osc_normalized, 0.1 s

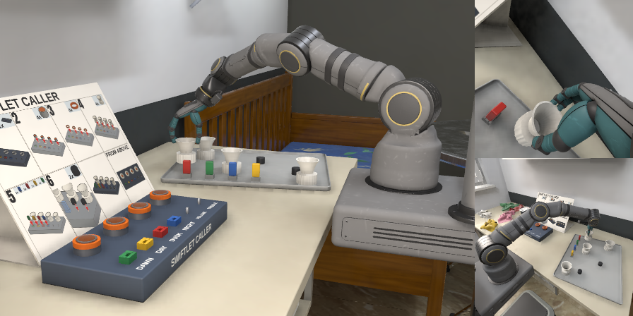R 636 -231 95, 0 0 -100, 99 17 0, 52, tips 13 8 105, 20 73 106, 5 72 105. Base. Camera 73 1064 395, 30 -92 -24, -95 -31 1

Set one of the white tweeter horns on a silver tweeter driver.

[-0.091, 0.038, 0.103, 0.000, 0.000, 0.000, 0.08, 0.000, 0.000, 0.000, 0.000, 0.000, 0.000, 0.000, 0.000, 0.000, 0.000, 0.000, 0.000]
